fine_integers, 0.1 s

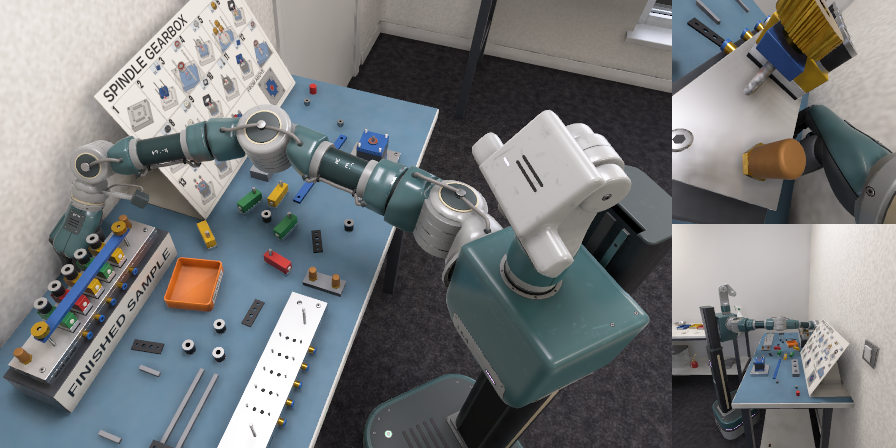R 644 -502 18, 9 -9 -99, 74 67 1, 19, tips 15 30 124, 24 64 125, 6 64 125, -10 41 66, -22 39 59. Base. Camera 448 239 915, -25 -56 -79, -91 41 0
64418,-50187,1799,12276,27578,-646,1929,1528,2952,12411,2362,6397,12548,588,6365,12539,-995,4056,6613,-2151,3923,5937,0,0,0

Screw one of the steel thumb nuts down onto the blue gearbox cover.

64421,-50193,1804,12277,27580,-649,909,1528,3351,12411,2362,5897,12548,588,5865,12539,-1002,4086,6618,-2156,3856,5932,-5,8,-3
